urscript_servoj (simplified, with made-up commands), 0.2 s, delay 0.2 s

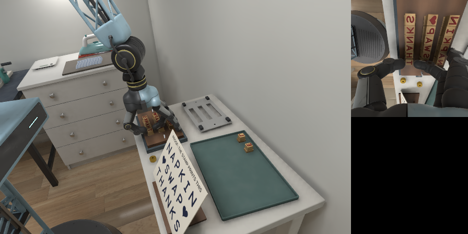R joints -46 32 -24 132 38 21 -21, 494 212 43, 3 2 -100, 98 20 3, 20, tips 0 -23 158, 30 98 175, 0 20 160, -30 95 176. Torso joints 487. Base. Camera 583 -400 502, 1 82 -57, 99 -9 -12
servoj([-0.8108, 0.5514, -0.4150, 2.2987, 0.6614, 0.3667, -0.3686])
rq_move(222)
set_thumb([0.000, -0.023, 0.158])
set_index([0.030, 0.098, 0.175])
set_middle([0.000, 0.020, 0.160])
set_ring([-0.030, 0.095, 0.176])
set_torso([0.487])
set_base([0.000, 0.000, 0.0000])

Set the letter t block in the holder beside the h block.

servoj([-0.8229, 0.5427, -0.4297, 2.2970, 0.6486, 0.3826, -0.3568])
rq_move(217)
set_thumb([0.000, -0.023, 0.159])
set_index([0.030, 0.097, 0.175])
set_middle([0.000, 0.023, 0.161])
set_base([0.000, 0.000, -0.0002])
